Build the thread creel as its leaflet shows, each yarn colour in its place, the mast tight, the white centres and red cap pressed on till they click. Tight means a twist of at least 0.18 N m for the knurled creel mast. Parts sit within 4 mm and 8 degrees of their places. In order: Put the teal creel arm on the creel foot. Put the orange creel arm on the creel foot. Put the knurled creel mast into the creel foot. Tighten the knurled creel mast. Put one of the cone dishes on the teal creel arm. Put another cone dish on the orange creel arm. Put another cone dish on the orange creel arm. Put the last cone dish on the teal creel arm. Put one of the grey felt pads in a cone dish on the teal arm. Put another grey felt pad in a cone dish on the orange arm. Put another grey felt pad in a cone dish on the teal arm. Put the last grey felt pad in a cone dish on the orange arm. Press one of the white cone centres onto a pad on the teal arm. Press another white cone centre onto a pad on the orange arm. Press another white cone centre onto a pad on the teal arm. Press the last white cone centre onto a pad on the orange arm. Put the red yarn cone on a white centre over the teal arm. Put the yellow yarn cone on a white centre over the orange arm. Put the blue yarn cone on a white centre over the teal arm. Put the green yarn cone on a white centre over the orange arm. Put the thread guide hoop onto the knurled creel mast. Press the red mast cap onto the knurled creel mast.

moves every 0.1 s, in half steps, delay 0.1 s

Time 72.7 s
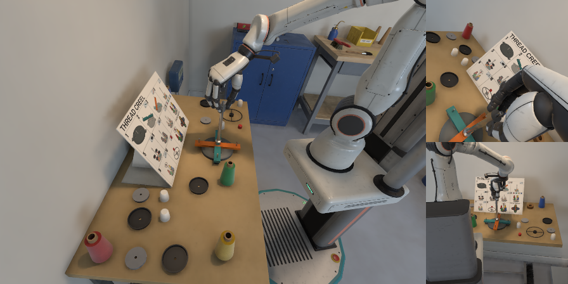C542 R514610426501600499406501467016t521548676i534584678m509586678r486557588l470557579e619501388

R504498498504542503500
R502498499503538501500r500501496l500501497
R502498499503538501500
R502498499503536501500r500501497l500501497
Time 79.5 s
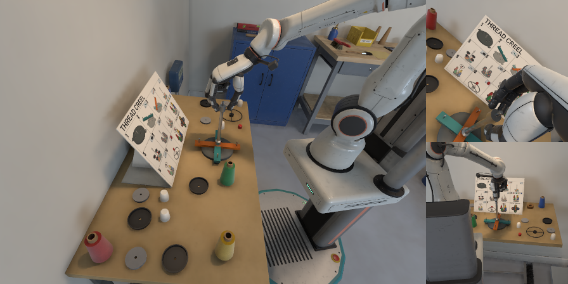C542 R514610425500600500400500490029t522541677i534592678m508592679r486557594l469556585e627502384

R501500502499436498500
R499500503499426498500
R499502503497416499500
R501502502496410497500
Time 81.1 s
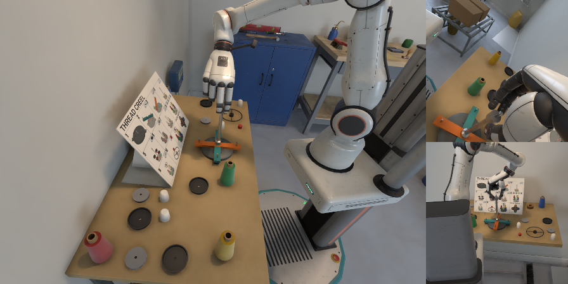C542 R514610425500600499492499400024t522544676i534590678m508589678r486557594l469556585e591507407

R502498499500526500500t500497500i500496500m501496500
R504500498500540500500i500496500m500501500
R504498498503564501500t500505499i499500500m499498499
R503498501503584501500t501514497i499497498m499494497r500501497l501500497
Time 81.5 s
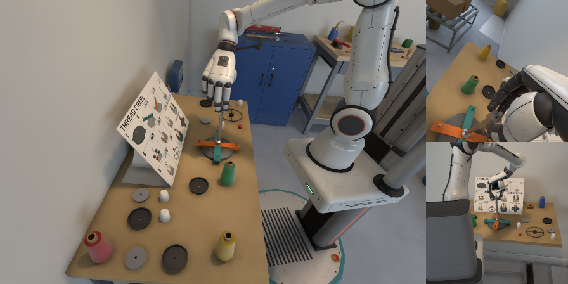C542 R514610425500600499477499403021t521543677i534585678m509586678r486557594l469556585e596505405

R504498500501594502500t502520495i499494497m500491496r500500496l501501496
R504498498502594504500t502519494i499491497m500490496r500500496
R504496498502584504500r500500496l501501496
R503496496502574504500r500500496
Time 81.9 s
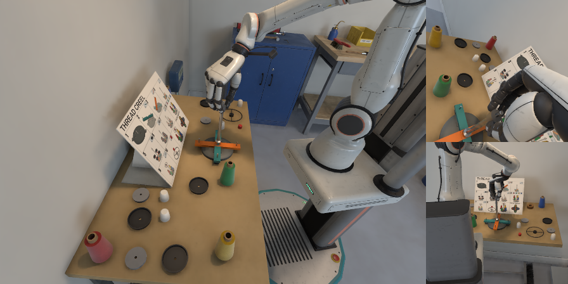C542 R514610426502600499424500435017t521547676i534585677m509586677r486557590l470557581e612501394

R503496496504566503500t502517495r500501496l501501497
R503496496504552503500r500501496l500501497
R501498497504542503500
R502498499503538501500r499501496l500501497
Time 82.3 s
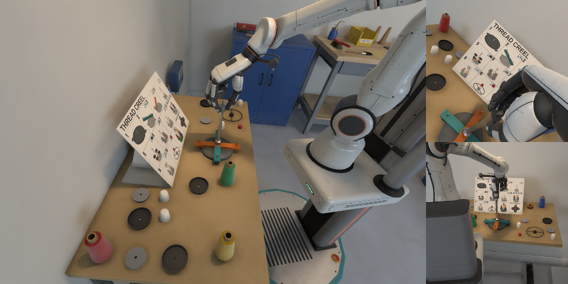C542 R514610425500600499401500488016t521548676i534585677m509586678r486558585l470558577e625502385

R502498499503538501500
R502498499503538501500r499501497l500501497
R501498497502534499500
R501498497500532500500r500502498
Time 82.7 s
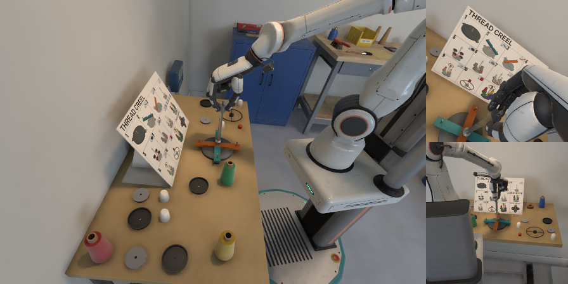C542 R514610425500600499401500514016t521548676i534585677m509586678r486559581l469559574e632503382

R502498499500532500500
R502498499502530499500
R501498497502530499500
R501498497502532499500
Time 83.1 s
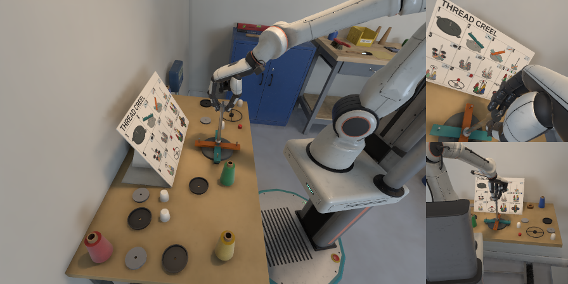C542 R514610425500600499408500540016t521548676i534585677m509586678r486560579l469560572e635503383

R502498499502534499500
R502498499502536499500
R502498499502538499500
R500498500502540499500
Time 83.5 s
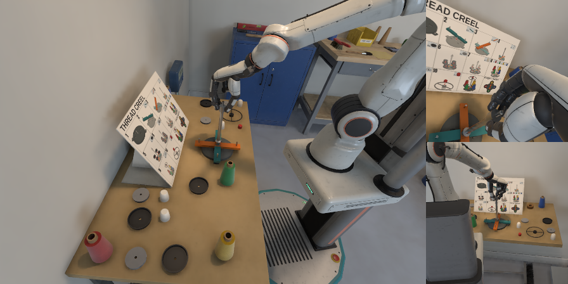C542 R514610425499600499422500562016t522548676i534585678m509586678r486560579l469560572e635503385

R500498500502546499500
R500498500501560497500
R500498500499572498500
R500498500501582497500
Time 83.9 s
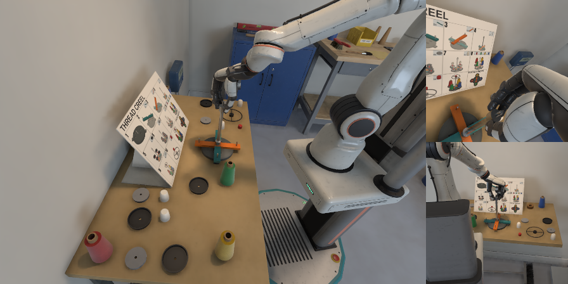C542 R514610425499600499450500587016t522548676i534585678m509586678r486560579l469560572e629502388

R500498500501592497500
R498498501499594498500
R498498501498594496500
R500498500498594496500
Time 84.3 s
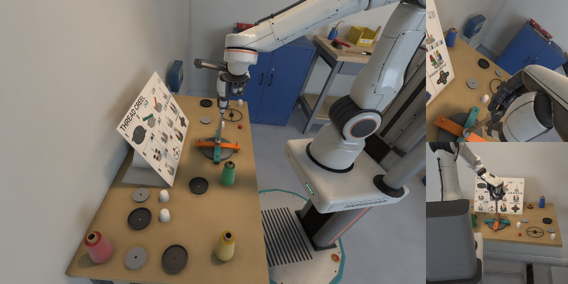C542 R514610425498600500516500599016t522548676i534585678m509585678r486560579l469560572e609502390

R501498502498594496500
R501498502497594499500
R501498502497594499500
R501498502497594499500
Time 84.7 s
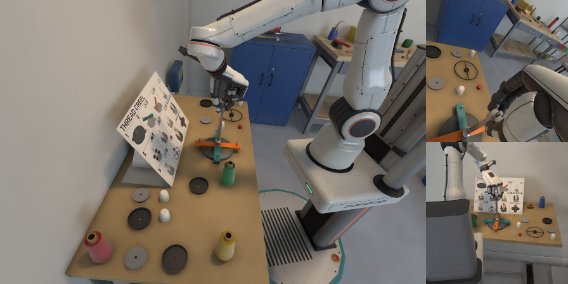C542 R514611425499600500571500571016t522548676i534585678m509585678r486560579l469560572e588506392

R501498502497592499500
R503496501497576499500
R503496501496558500500
R503496501496532502500
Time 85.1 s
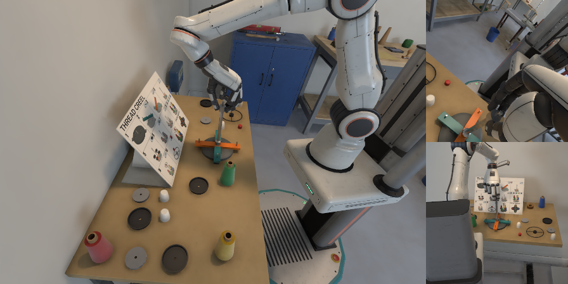C542 R513611425500600501600500502016t522548676i534585678m509585678r486560579l469560572e576512398

R503496501498510501500
hold
Rt499512496i498494498m499493497r500501499
Ri498495498
hold
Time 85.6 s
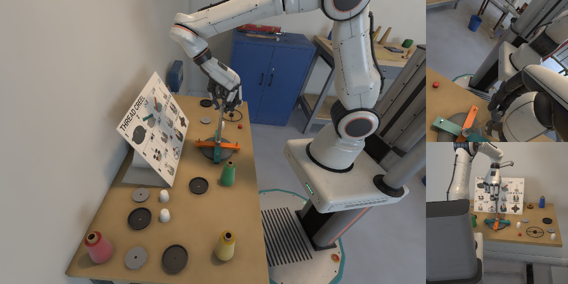C542 R513611425500600500599500488016t522548676i534585678m509585678r486560579l469560572e575513400

R504496498t500512497m500493497r499501500
R504494498
Rt500513496
Rt500515495i499493498m500492496
Rt500517495i499492498m500491496
Rt500518495
Rt500510497i499496499m500495498
R504494498500496500500t500501500i500500499m500499500
R504494498500490500500t500499500i500501500m500501500
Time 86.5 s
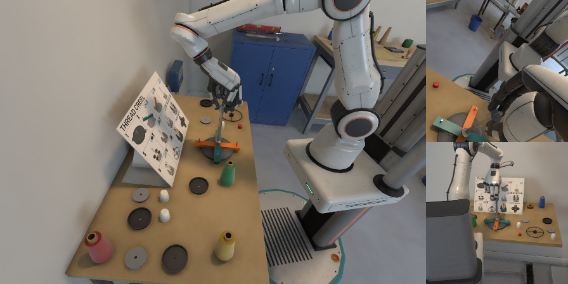C542 R513611425500600500599500488017t522547676i534585678m509585678r485561579l469560572e575513400

R504494498500486500500t500499500i500502500m500502500
R504496498500478500500t500498499i500502500m500502499
R502500499500464500500i500503500m500503500
R502500499500444500500t499497500m500503500
